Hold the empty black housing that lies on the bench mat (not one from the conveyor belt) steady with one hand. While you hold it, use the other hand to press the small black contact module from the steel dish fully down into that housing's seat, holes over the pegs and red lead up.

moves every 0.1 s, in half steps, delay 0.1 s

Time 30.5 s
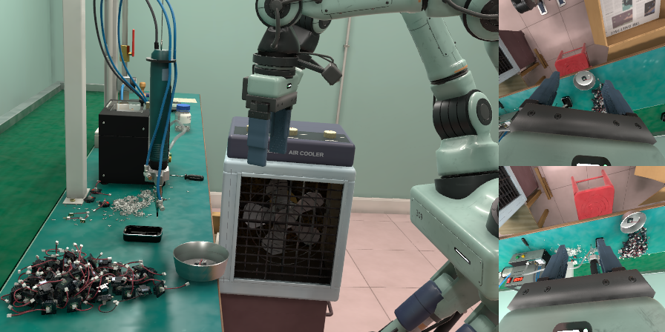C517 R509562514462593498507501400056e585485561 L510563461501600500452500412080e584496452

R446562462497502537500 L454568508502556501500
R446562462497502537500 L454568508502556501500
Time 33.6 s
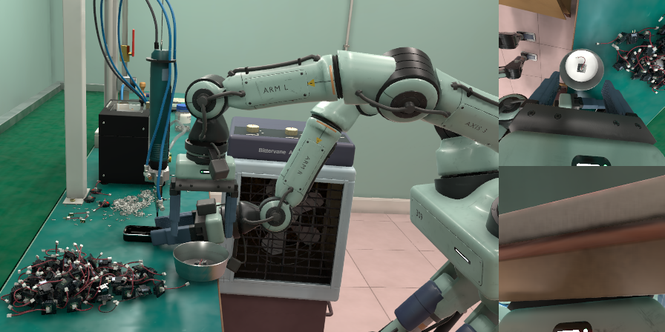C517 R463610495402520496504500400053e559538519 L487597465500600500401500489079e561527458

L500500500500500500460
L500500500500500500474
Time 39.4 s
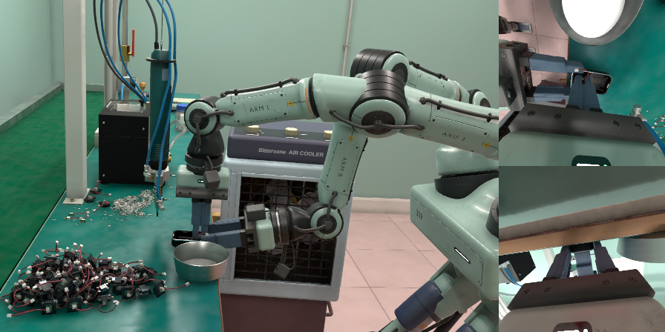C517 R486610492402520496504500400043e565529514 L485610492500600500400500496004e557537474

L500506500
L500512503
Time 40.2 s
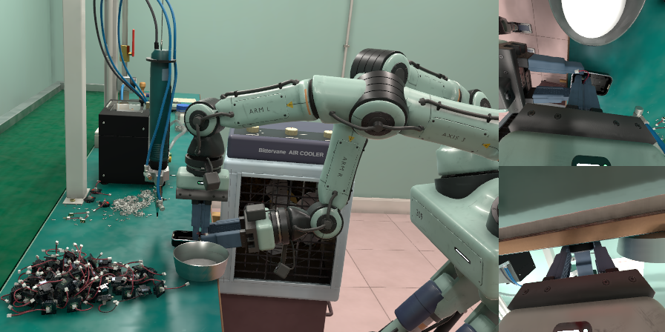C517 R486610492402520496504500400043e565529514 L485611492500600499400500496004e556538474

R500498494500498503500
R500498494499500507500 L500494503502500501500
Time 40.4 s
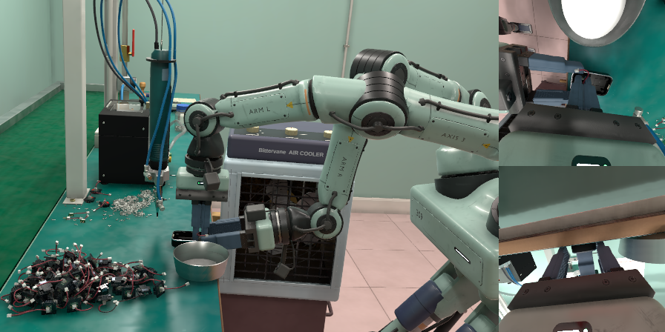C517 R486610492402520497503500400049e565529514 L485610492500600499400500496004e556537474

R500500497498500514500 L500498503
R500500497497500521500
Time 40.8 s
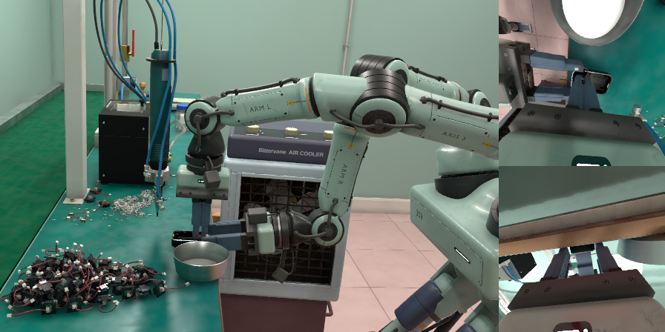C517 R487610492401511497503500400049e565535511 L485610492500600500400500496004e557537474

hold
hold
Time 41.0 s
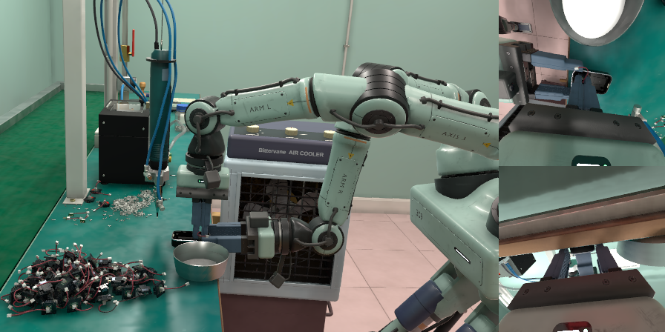C517 R486610492400505497503500400049e565537511 L485610492500600500400500496004e557537474

hold
R497502497500500500497
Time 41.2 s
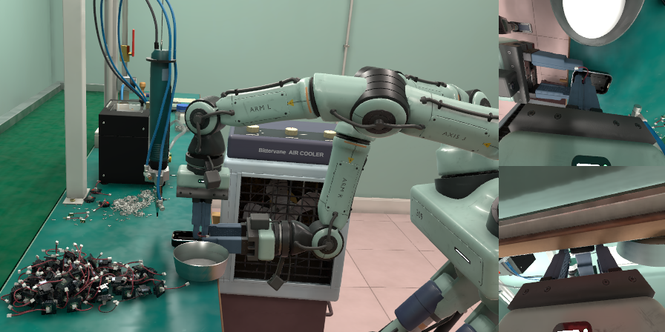C517 R486610492400504497503500400049e565538511 L485610492500600500400500496004e557537474

hold
R498502499500500500497
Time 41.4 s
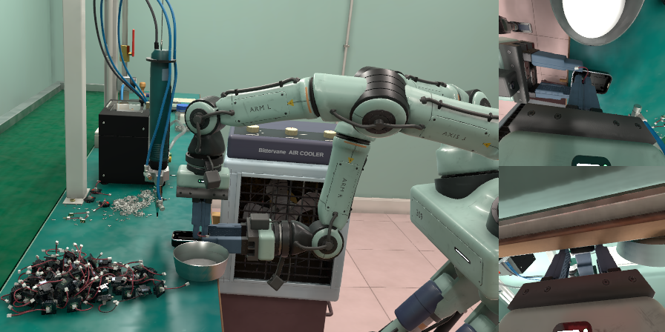C517 R486610492400504497503500400046e565538510 L485610492499600500400499496004e557537474

hold
R497502500500498500497
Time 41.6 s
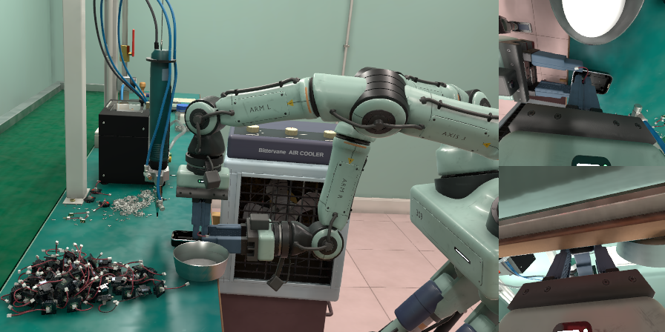C517 R486610492400504497503500400044e565538510 L485610492499600500400499496004e557537474

hold
hold
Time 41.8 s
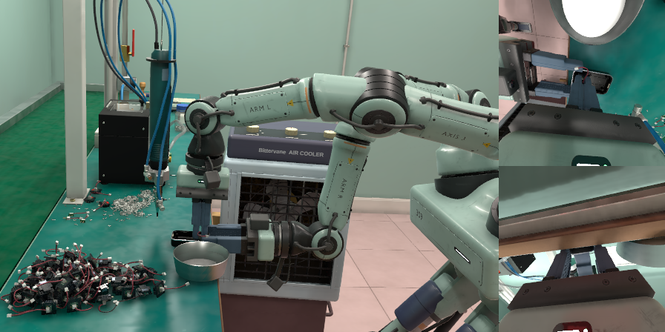C517 R486610492400503497504500400044e565538510 L485610492499600500400499496004e557537474

hold
L498502499
L498502499501502498500
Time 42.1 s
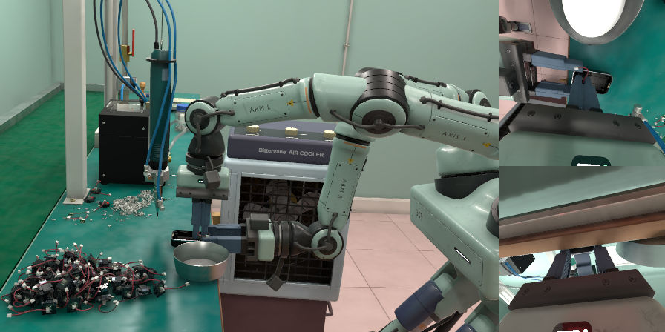C517 R486610492400503496504500400044e565538510 L485610492499600500400499496004e557537474

hold
L498504499
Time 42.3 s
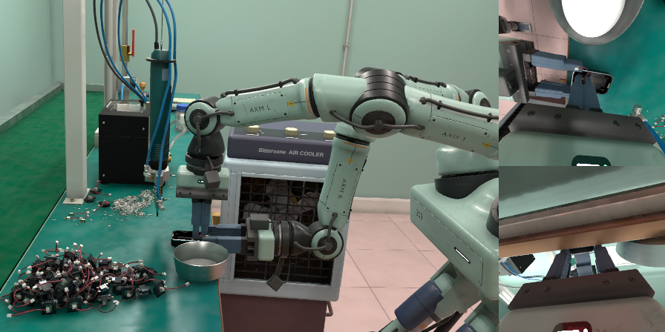C517 R486610492400503496504500400044e565538510 L485610492500600500400500496004e556538474

L498504499
L498506499
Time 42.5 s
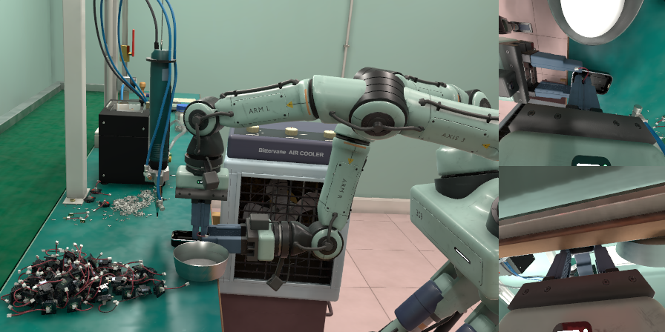C517 R486610492400503496504500400044e565538510 L485610492500600501400500497004e556538474

L500508500
L500510500
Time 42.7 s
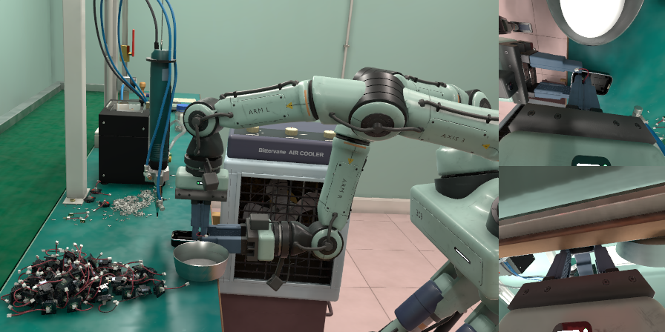C517 R486610492400503496504500400044e565538510 L485611492500600500400500497004e556538474

L500510500
L499512502
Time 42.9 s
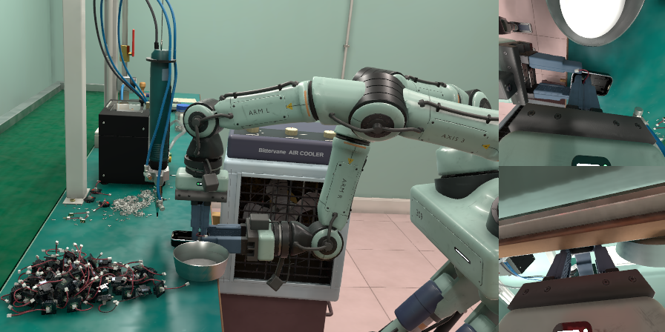C517 R486610492400503496504500400044e565538510 L485611492500600500400500497004e556538474

hold
hold
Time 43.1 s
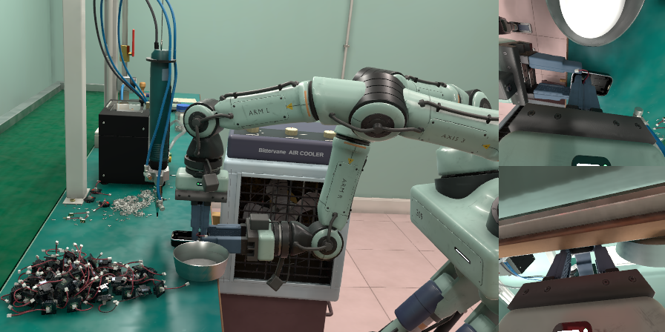C517 R486610492400503496504500400044e565538510 L485611492500600500400500497004e556539474

hold
R499502502500500500508
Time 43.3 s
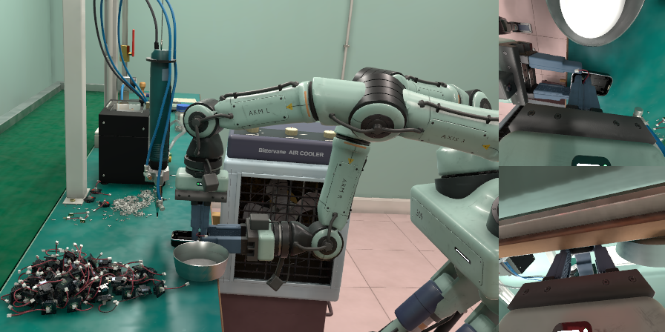C517 R486610492400503496504500400044e565538510 L485611492500600500400500497004e556539474

hold
L500512503
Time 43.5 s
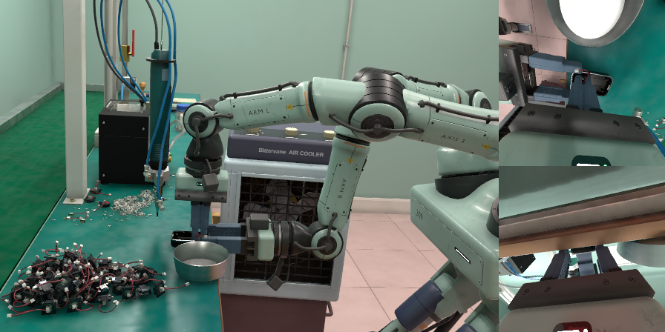C517 R486610493400503497503500400051e565538511 L485611492500600500400500496004e556539474

hold
R504502495 L500510503
R514502496 L500506503
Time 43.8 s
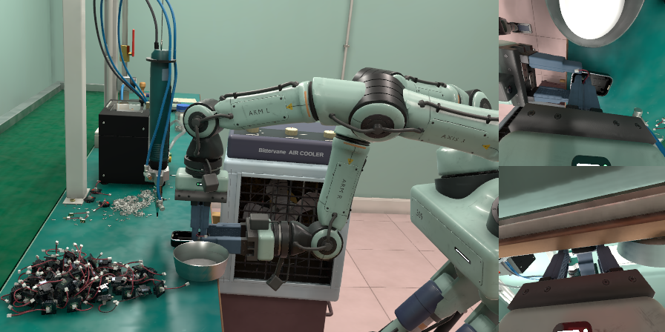C517 R486610493400503497503500400051e565538511 L485611492500600500400500496004e556539474

R524500497 L500504503
R531500497
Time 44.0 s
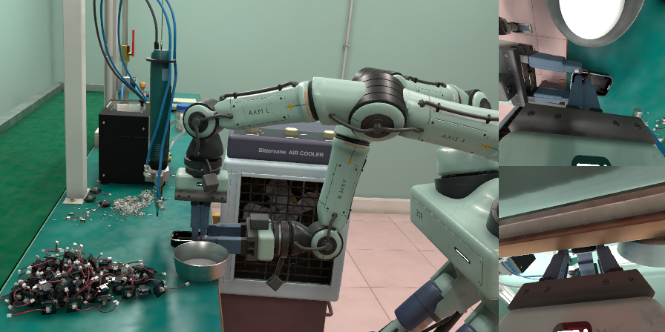C517 R487610493400503497503500400051e565538510 L485611492500600500400500496004e556538474

R532500496
hold
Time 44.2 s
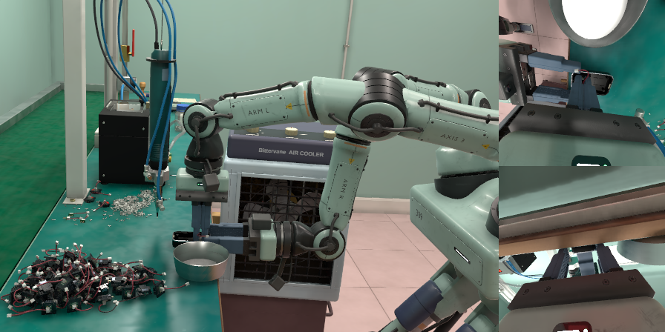C517 R488610493400503497503500400051e565537510 L486611492502600500400502496004e556538474

R518500494
hold
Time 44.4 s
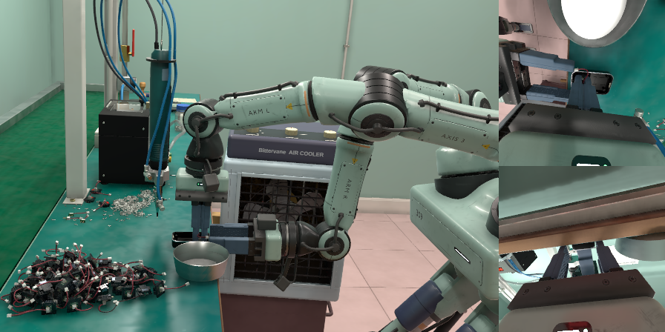C517 R491610492400503497503500400052e566537510 L485611492500600500400500496004e556538474

hold
hold
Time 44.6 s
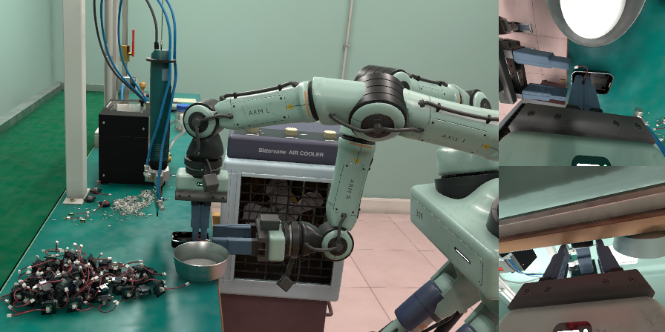C517 R491610492400503496504500400052e566537509 L485611492500600500400500496004e556538474

L500500500
hold
hold
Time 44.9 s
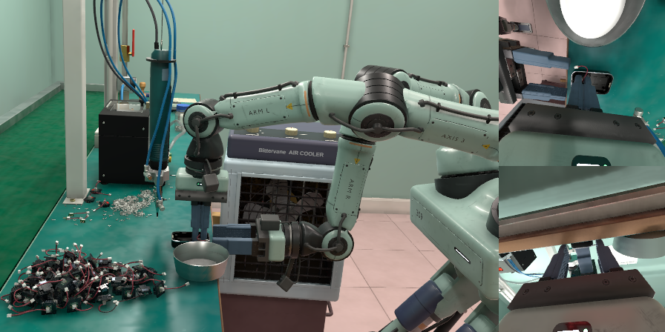C517 R491610492400503496504500400052e566537509 L485611492500600500400500497004e556538474

hold
L500500500500500500510
L500500500500500500504
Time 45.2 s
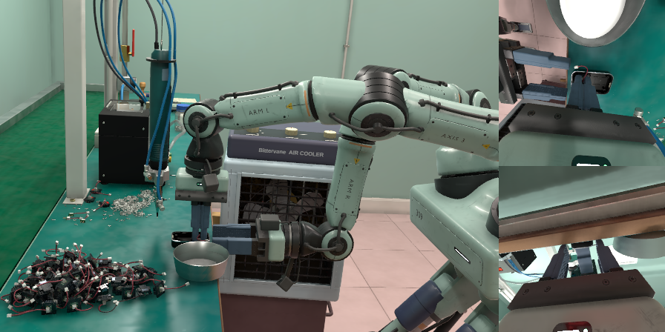C517 R491610492400503496504500400052e566537510 L485611492500600500400500497004e556538474

R503498500 L500498500
R510498501 L500488500
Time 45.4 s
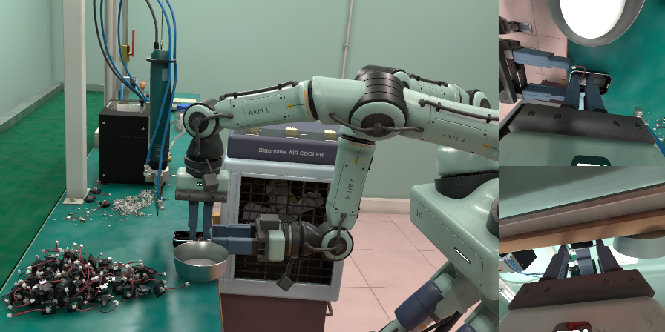C517 R491610492400503496504500400052e566537510 L485611492500600500400500497007e556538474

R520494501500500497500 L499476502
R531490503499500492500 L499462502
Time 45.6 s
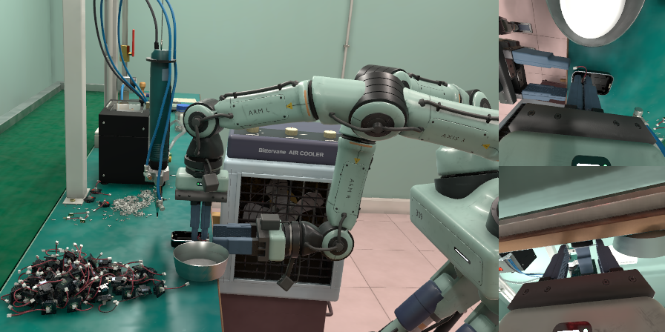C517 R492610492400504496504500400052e566536509 L485610492500600500400500497007e556537474

R537484503502500486500 L500458500
R536482501501500480500e506442521 L500462500
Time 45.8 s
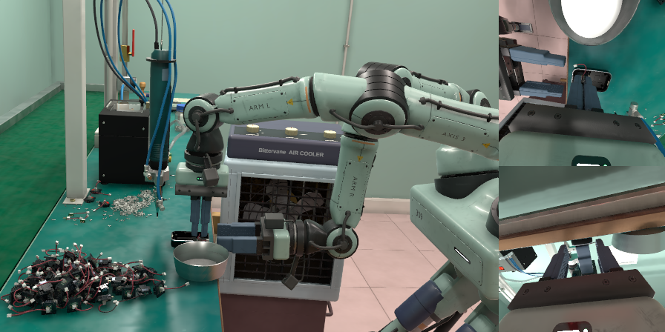C517 R495609492400506496504500400052e567532510 L485606492500600500400500497007e557536474

R531482500501500480500e498444533 L500474500
R523484501501500483500e493456536
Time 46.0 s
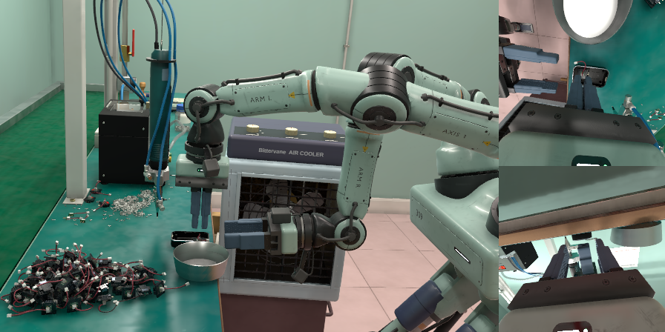C517 R498607492401513496504500400052e568526512 L485603492500600500400500497007e557535474

R517488501502500488500e492470528
hold
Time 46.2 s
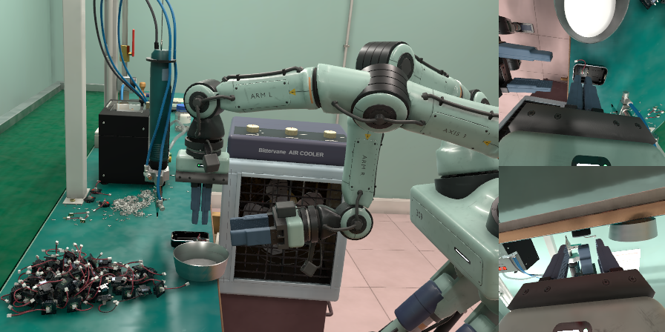C517 R500606493402518496504500400052e567523515 L485602492500600500400500497007e557535474

L500500500
hold
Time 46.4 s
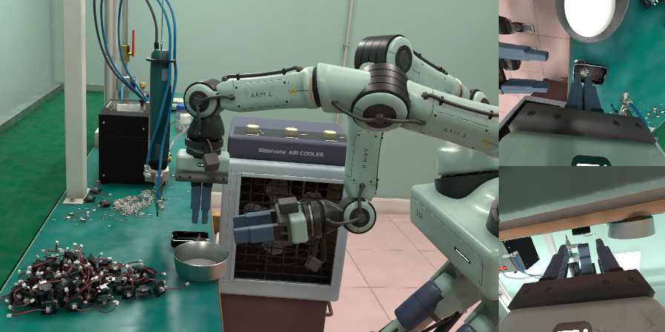C517 R501605493402519496504501400052e567522516 L485602492500600500400500497007e557534474

hold
R509498518498500493528 L520488501500500500540
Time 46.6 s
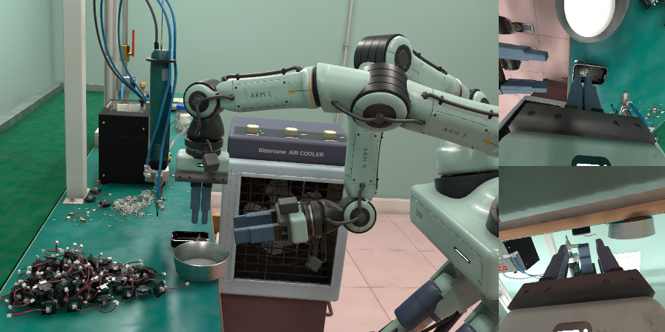C517 R501605493402520496504501400052e567522516 L485602492500600500400500497007e557534474

R517494538499500486500 L541476504500500500540
R528490563500502479500e488448566 L567460507500500500540
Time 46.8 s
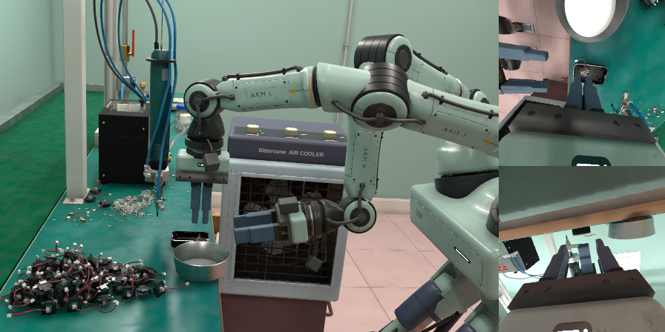C517 R502605494402522496504500400069e566520518 L486601492500600500400500497037e559529472

R534490571501500477500e487446581 L580456511500500500523
R530492567500500479500e486454585 L574458508
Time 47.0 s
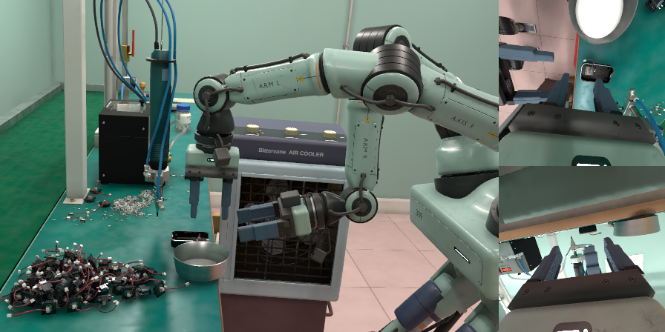C517 R505604500404528497504500400080e565515525 L493597493500600500400500497069e563519468

R523492551500500482500e489464572 L557468507
R512496529e492480546 L534482503
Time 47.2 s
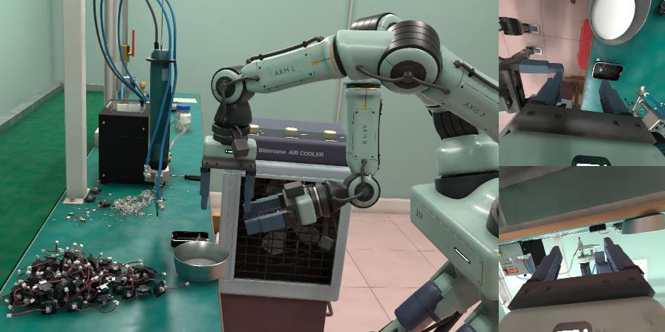C517 R508603506406534496504499400080e564511532 L499593494499600500400499497070e567513465

R505498512e495492522
hold
